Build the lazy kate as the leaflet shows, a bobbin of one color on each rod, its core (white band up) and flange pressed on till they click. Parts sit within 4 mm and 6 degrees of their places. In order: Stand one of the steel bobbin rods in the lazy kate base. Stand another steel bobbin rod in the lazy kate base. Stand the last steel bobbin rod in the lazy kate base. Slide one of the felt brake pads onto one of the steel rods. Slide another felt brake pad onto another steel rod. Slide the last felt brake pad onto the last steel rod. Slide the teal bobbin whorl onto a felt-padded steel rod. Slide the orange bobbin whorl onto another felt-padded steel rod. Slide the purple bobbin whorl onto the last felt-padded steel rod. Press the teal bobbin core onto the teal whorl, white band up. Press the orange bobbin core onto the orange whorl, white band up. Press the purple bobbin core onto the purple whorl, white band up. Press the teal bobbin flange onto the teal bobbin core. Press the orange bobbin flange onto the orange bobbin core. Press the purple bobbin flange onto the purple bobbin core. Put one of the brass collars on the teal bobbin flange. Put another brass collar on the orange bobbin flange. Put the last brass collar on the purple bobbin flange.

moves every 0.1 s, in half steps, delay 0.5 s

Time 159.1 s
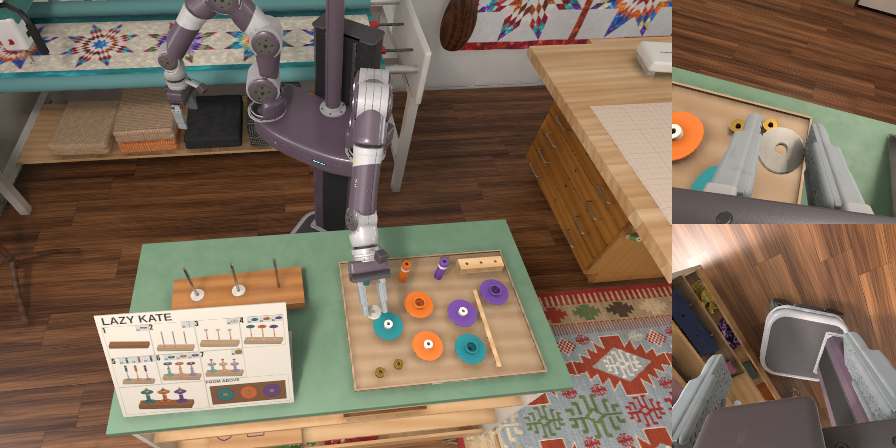C554 R383751545500600500515500599094e431645547 L522746366510557419401500488036e524660456

L395478562501524502500
L395480562502524500500
L397484562500524500500
L402492560500522502500
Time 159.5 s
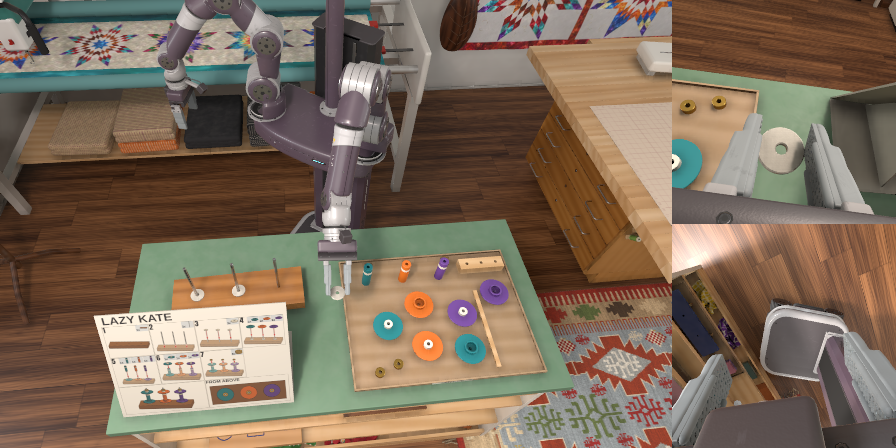C554 R383751545500600500515500599094e431645547 L502741376499557418400501501036e518654464

L412500554501520502500
L436512539502516500500
L461518525500510500500
L481514512500506502500
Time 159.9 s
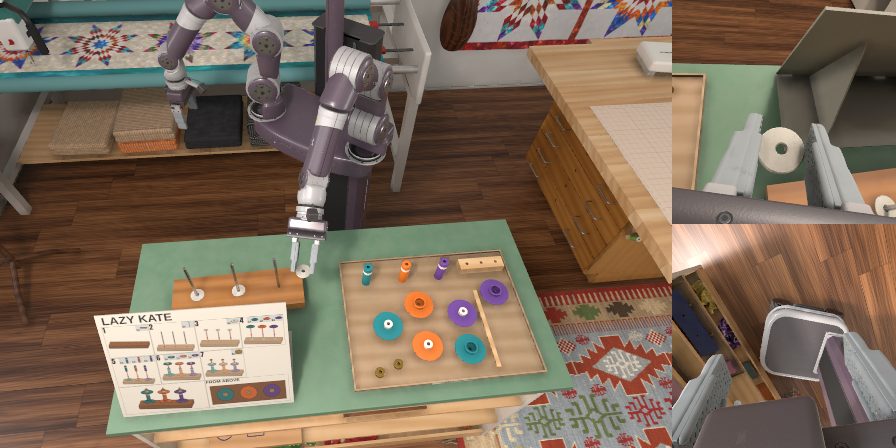C554 R383751545500600500515500599094e431645547 L478737390485557419402501519036e513651472

hold
hold
hold
hold
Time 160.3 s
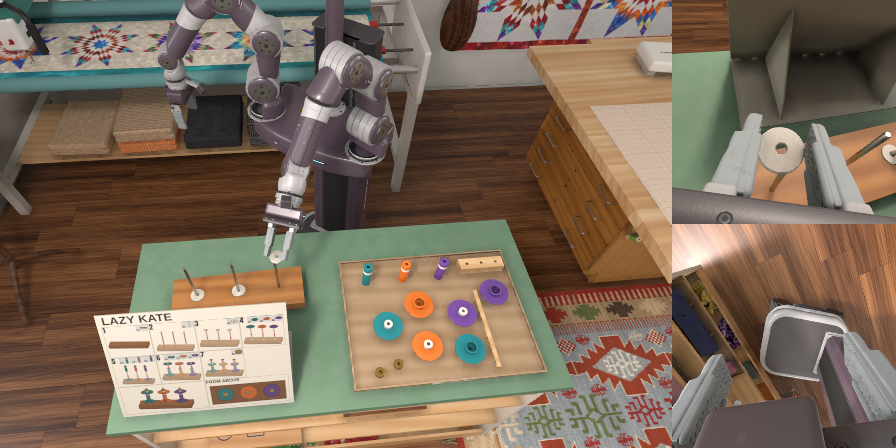C554 R383752545500600500515500599094e431645547 L467740397478558421404501528036e508651475

hold
L504500501
hold
L504500501
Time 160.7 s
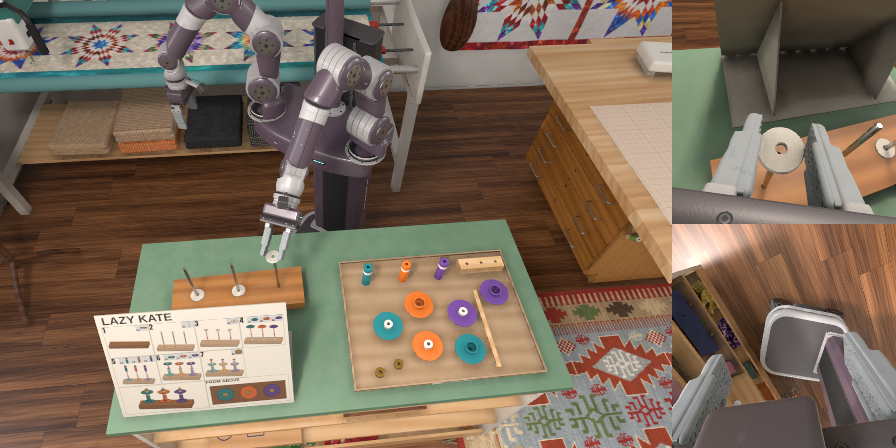C554 R383752545500600500515500599094e431645547 L466740398476557422404500529036e508652474

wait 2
Re508508500 L502504500e503508503
L501508502
L501510502
L502508500
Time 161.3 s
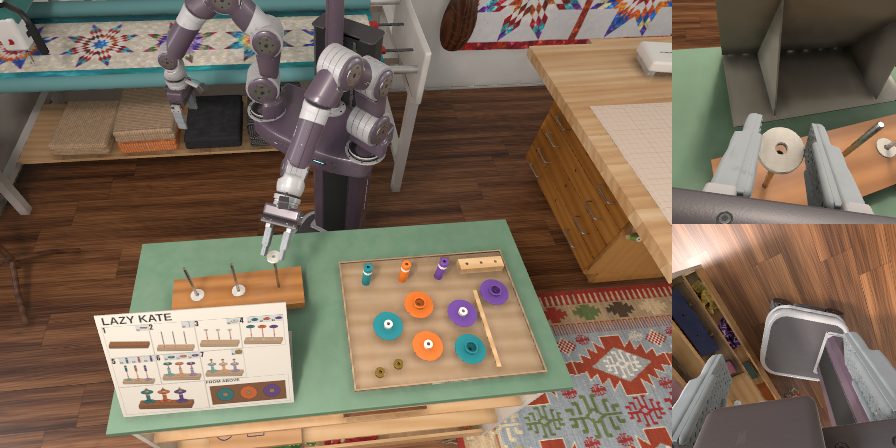C554 R383752545500600500515500599094e431645547 L466741398476557422404500529036e508652474

L502510500
L502508500
hold
hold
hold
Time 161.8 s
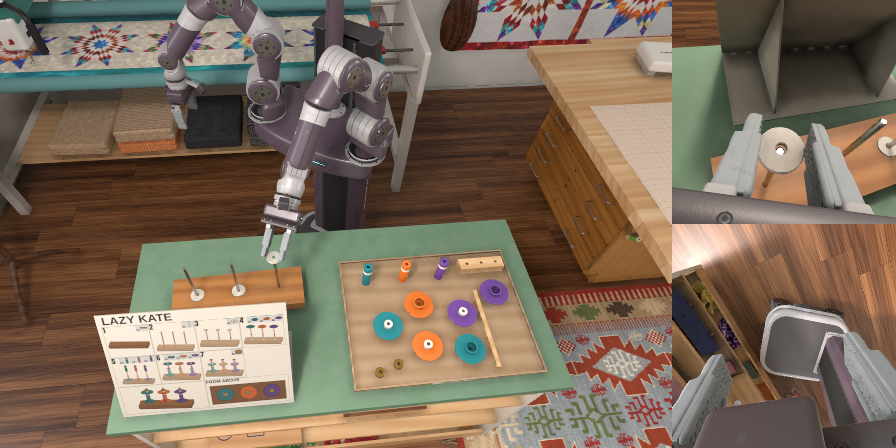C554 R383751545500600500515500599094e432646547 L466742398476558422404500529036e507654474

L502526500
L502554500
L502572499500500500500
L502578500
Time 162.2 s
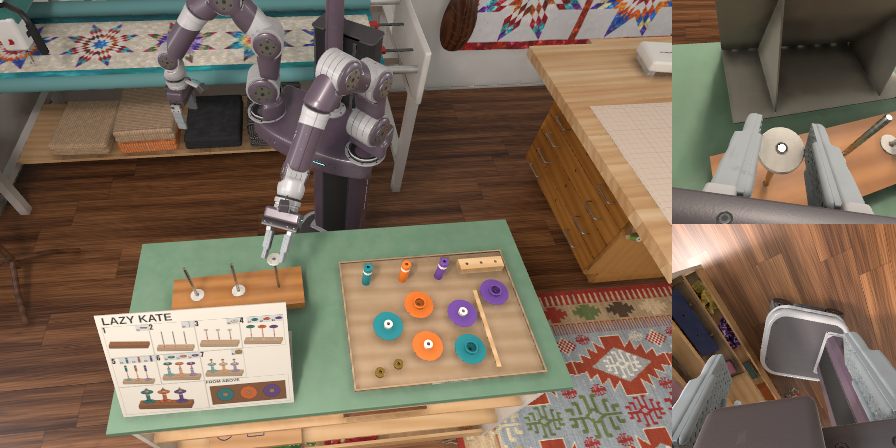C554 R383752545500600500515500599094e432646547 L466744398476557422404500529036e507655474

L502582500
L502580500
L504576501
L503568503
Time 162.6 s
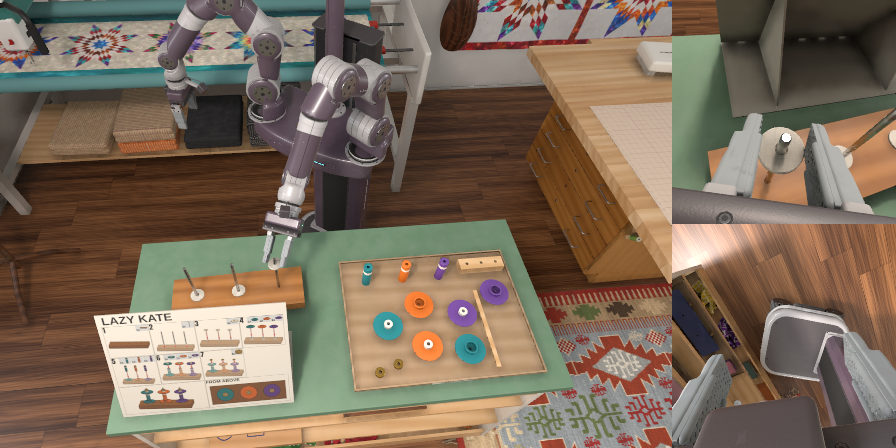C554 R383752545500600500515500599094e432646547 L466753398477558422404500529036e503660469

L503552503
L503534503
L502524500
L502518500
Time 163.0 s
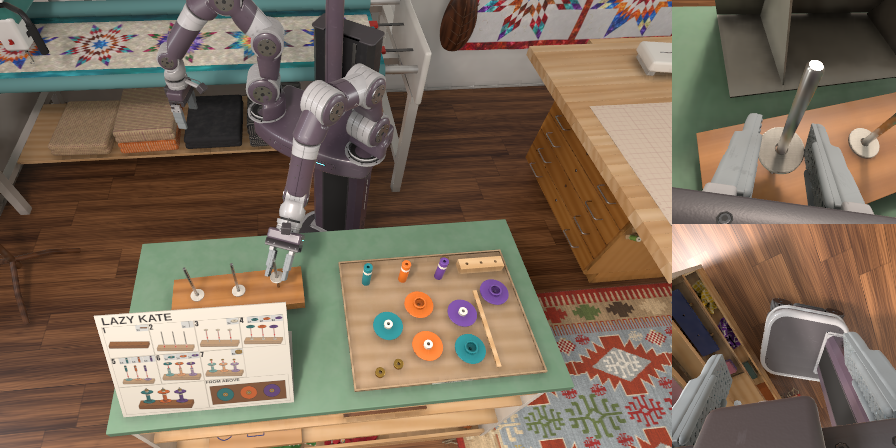C554 R383752545500600500515500599094e432646547 L466770398477558422404500529036e497673462

L502510500
hold
hold
L502498500500500500500
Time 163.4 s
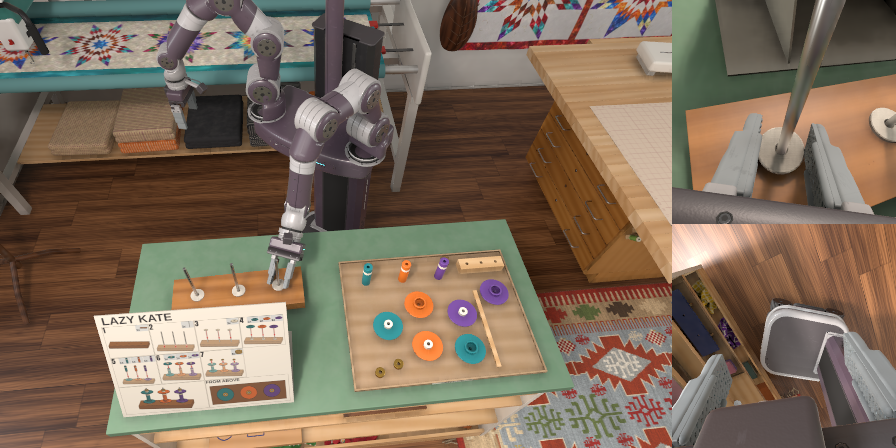C554 R383752545500600500515500599094e432646547 L466779398476558422404500529036e494680459

hold
hold
hold
L502498500500500500516
hold
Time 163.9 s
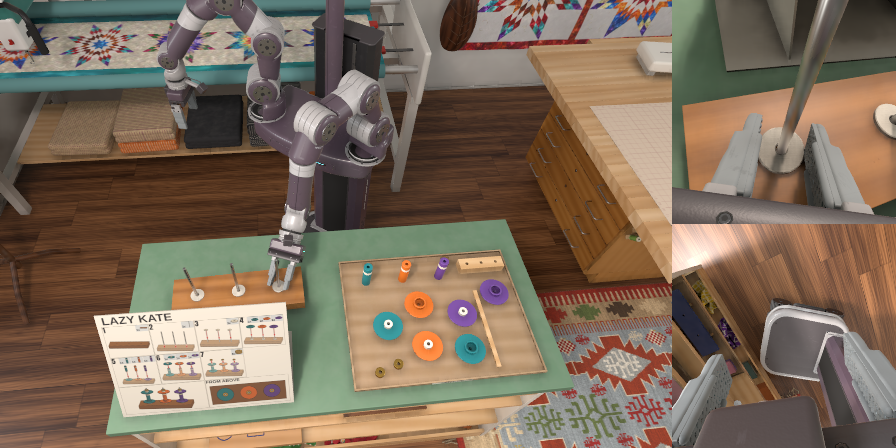C554 R383752545500600500515500599094e432646547 L466780398476557422404499529036e494681459

hold
hold
L502490500
L502464500
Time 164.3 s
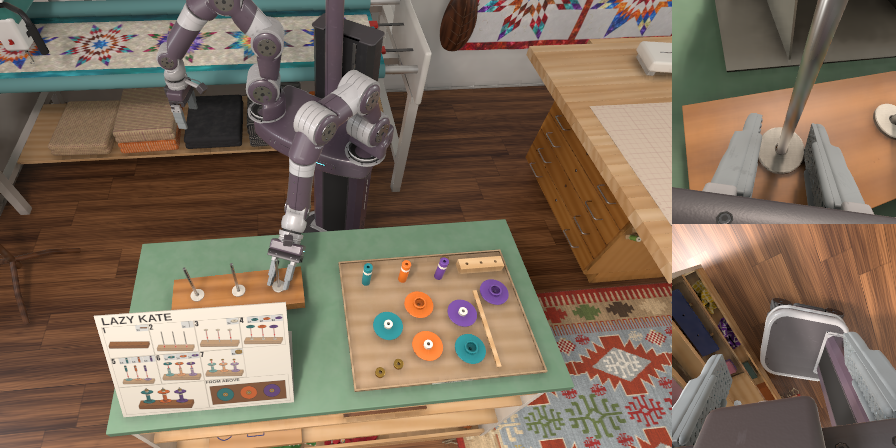C554 R383752545500600500515500599094e432646547 L466780398476557422404500529052e494681459

L502436500
L502412500
L502398500
L502392500
L502394500
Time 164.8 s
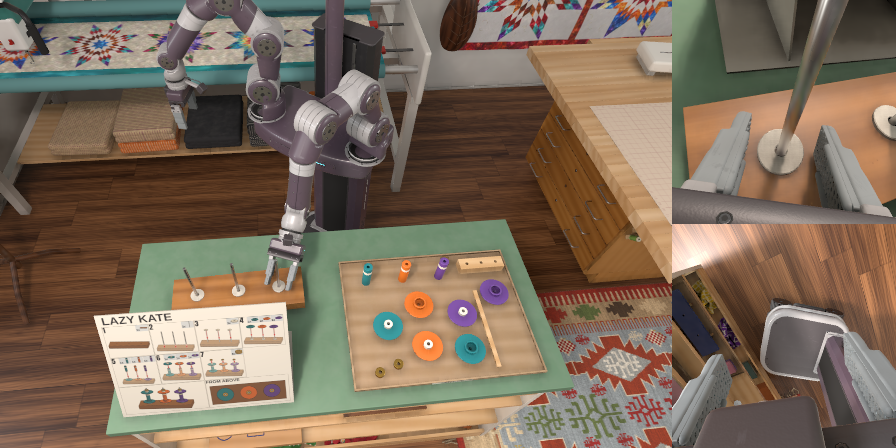C554 R383752545500600500515500599094e432646547 L466777398476557422404500529052e495678460

L502400500
L500412500
L500432500
L500454500
